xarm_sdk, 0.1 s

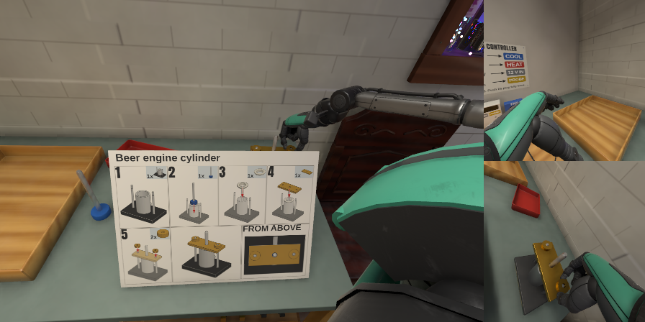R 405 -544 142, -1 0 -100, 100 0 -1, 10, tips 11 29 124, 18 64 125, 7 43 72, -10 40 64, -22 40 58. L 485 249 204, 61 -41 -67, -78 -48 -41, 96, tips 15 12 123, 21 -106 124, 4 -106 125, -13 -107 122, -28 -104 102. Base. Head -41 37. Camera 107 -57 555, 54 -53 -66, -65 -75 6
right.set_servo_cartesian([404.6, -544.0, 142.4, -179.2, 0.2, 90.1])
right.set_gripper_position(89)
right.move_thumb(10.8, 28.5, 124.0)
right.move_index(17.6, 64.1, 124.8)
right.move_middle(6.7, 43.0, 71.5)
right.move_ring(-9.8, 40.2, 64.2)
right.move_little(-21.7, 40.2, 57.6)
left.set_servo_cartesian([484.9, 249.1, 203.9, -148.5, -37.9, -78.9])
left.set_gripper_position(850)
left.move_thumb(15.0, 12.0, 123.1)
left.move_index(21.1, -105.6, 124.2)
left.move_middle(4.0, -106.2, 125.3)
left.move_ring(-12.6, -106.9, 121.5)
left.move_little(-28.1, -104.4, 102.2)
base.move(0.0, 0.0, 0.0)
head.move(-41.1, 36.9)

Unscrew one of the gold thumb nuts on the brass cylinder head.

right.set_servo_cartesian([404.7, -544.3, 142.3, -179.2, 0.2, 90.1])
right.set_gripper_position(0)
right.move_thumb(12.8, 31.5, 123.0)
right.move_index(18.6, 62.1, 123.8)
right.move_middle(6.6, 43.2, 70.9)
right.move_ring(-9.8, 40.2, 63.5)
right.move_little(-21.5, 40.2, 57.6)
left.set_servo_cartesian([484.9, 249.0, 203.9, -148.5, -37.9, -78.9])
base.move(-0.1, 0.0, 0.0)
